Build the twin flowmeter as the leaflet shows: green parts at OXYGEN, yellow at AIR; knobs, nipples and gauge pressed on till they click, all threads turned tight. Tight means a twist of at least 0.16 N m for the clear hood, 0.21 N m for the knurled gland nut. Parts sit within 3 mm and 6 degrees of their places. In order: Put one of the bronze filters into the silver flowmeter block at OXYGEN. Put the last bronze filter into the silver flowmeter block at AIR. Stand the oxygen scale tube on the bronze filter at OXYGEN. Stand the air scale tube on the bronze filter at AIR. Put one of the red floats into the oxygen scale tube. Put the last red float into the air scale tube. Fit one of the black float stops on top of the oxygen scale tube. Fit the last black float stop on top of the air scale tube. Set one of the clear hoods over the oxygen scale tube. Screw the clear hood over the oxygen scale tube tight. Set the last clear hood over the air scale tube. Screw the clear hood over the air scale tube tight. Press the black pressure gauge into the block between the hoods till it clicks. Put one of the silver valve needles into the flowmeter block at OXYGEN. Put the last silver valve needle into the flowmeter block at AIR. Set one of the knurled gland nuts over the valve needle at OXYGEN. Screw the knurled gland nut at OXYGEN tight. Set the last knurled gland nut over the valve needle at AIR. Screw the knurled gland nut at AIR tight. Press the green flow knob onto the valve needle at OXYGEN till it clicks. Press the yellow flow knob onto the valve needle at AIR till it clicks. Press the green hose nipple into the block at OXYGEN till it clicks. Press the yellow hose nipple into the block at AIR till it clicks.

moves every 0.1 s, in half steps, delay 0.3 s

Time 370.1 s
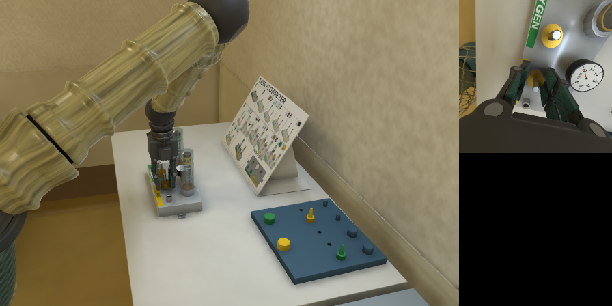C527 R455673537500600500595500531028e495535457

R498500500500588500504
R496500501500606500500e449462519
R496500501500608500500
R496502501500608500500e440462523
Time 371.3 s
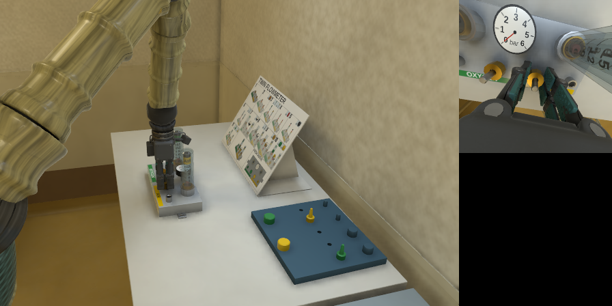C527 R455673537500600500509500400027e467518468

R496502501500610500500e427490522
R498502500500608498500
R498502500500600498500e433498521
R498502500500564500500
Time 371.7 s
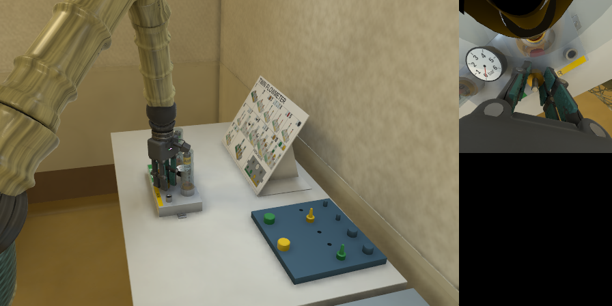C527 R455673537500600500434500425027e452514473

hold
hold
R498502500500500500512
hold
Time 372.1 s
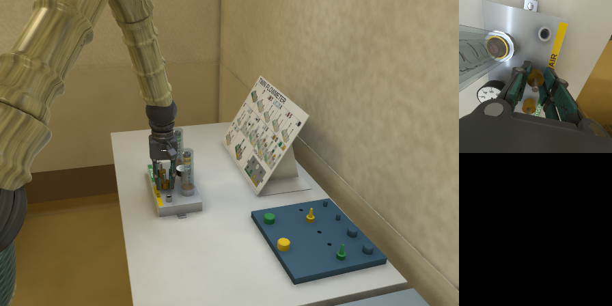C527 R455673537500600500401500484027e441513476

hold
hold
R500500500500492500500
R500500500500454500500
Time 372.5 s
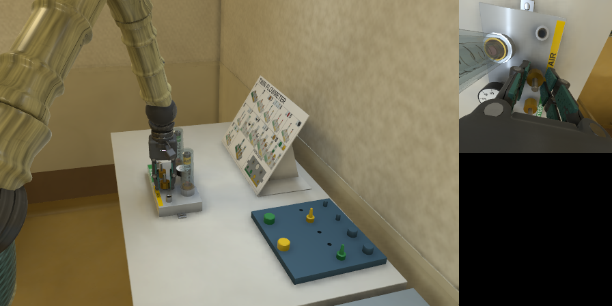C527 R454673537500600500401500486039e440513476

R500500500500414500500
R500500500500396500500e564508482
R500500500500392500500
R500498500500392500500e573514480
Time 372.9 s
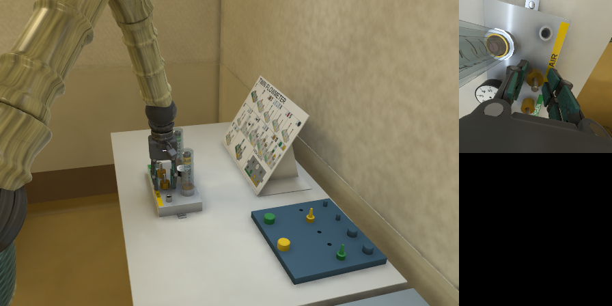C527 R454673537500600500404500471039e442513476

R498498500500392500500
R500500502500392500500e575522477
R500500500500392500500
R500500500500394500500e575530477
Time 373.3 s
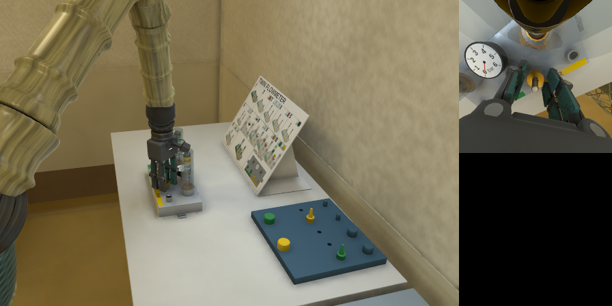C527 R454673537500600500456500410039e457515471

R498500500500394500500
R498500500500392500500e570538476
R498500500500392500500
R500500500500394500500e563542478
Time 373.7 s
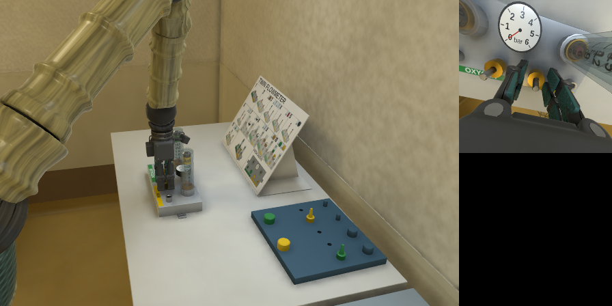C527 R454673537500600500536500407039e473521466

R500500500500394500500
R500500500500394500500e555542480
R498498500500400500500
R500500500500438500500
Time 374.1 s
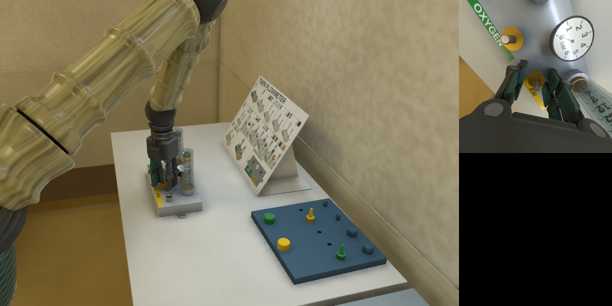C527 R454673537500600500593500463039e487529461

R500500500500478500500e509510496
hold
R498500500500500500482
hold
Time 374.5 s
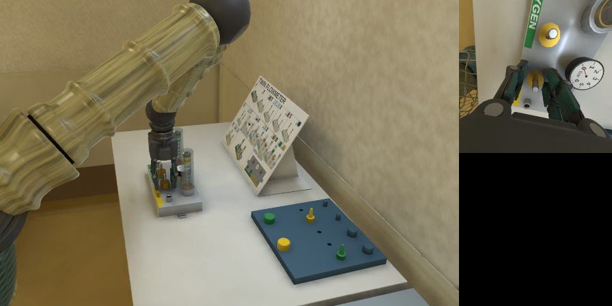C527 R455673537500600500596500529039e496536457

hold
hold
R498500499500508500500
R498500499500546500493e482484509
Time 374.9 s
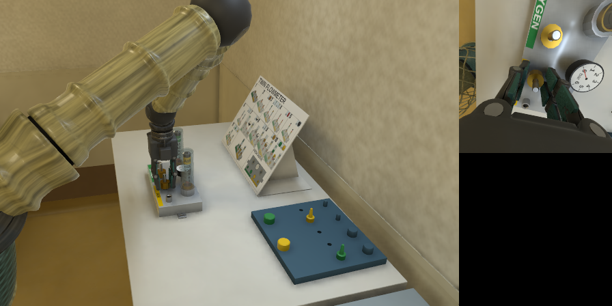C527 R455673537500600500595500531028e496537457

R498500499500586500504
R498500499500606500500e452462520
R496500499500610500500
R496500501498608500500e440462523
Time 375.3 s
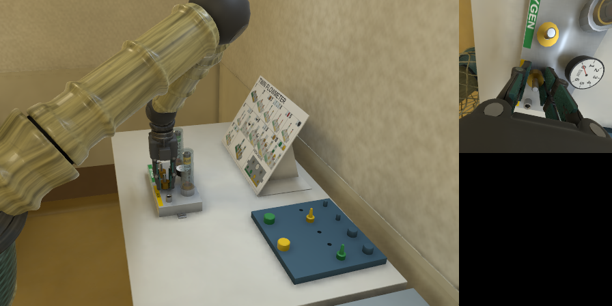C527 R455673537500600500599500516027e495535458

R496500501498608500500
R496500501500610500500e432464523
R496502501500610498500
R496502501500608498500e426470527
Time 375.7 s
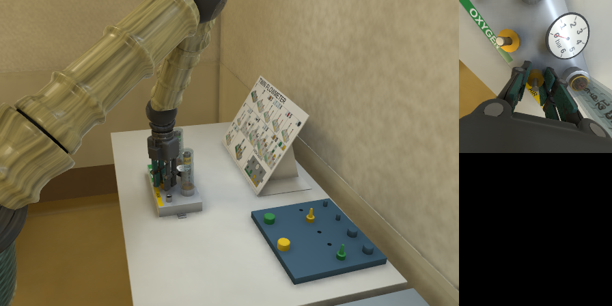C527 R455673537500600500580500440027e484526462

R496502501500608500500
R496502501500610500500
R496502501500610500500e421480524
R496502501500608498500
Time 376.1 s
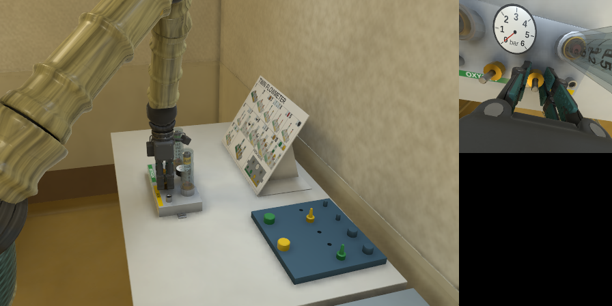C527 R455673537500600500510500400027e469519467

R496502501500608498500e425488523
R498502500500610500500
R498502500500602500500
R498502500500564498500
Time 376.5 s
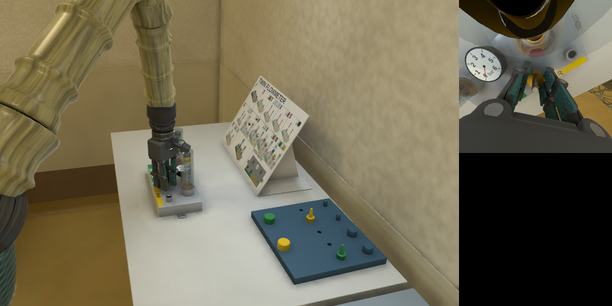C527 R455673537500600500434500425027e453514472

R498502500500522498500
hold
hold
R498502500500500500512
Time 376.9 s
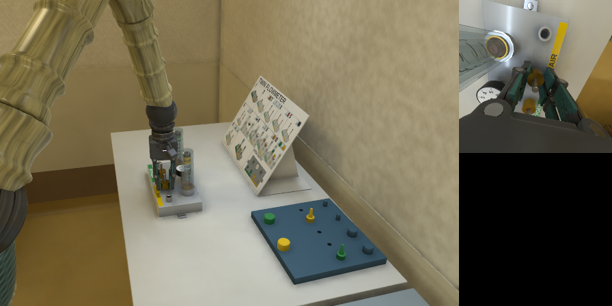C527 R455673537500600500401500483027e441513476

hold
hold
hold
R500500500500476500500
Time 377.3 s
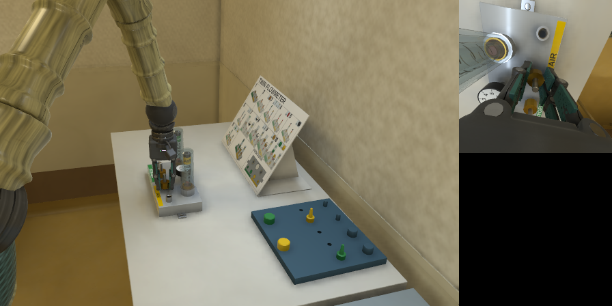C527 R454673537500600500401500485030e440513476

R500500500500432500500e547502488
R500500500500402500500
R502498500500394500500e571508478
R498498500500394500500
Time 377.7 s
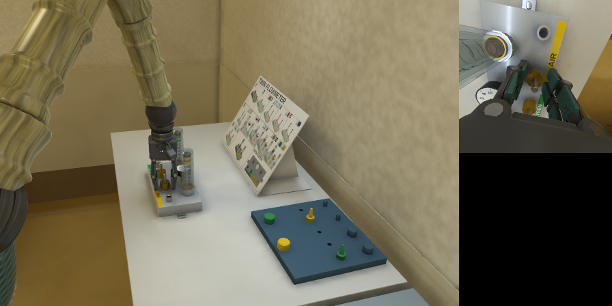C527 R454674537500600500402500478039e441513476

R498500500500392500500
R499500502500392500500e577522479
R500500500500394500500
R502500500500394502500
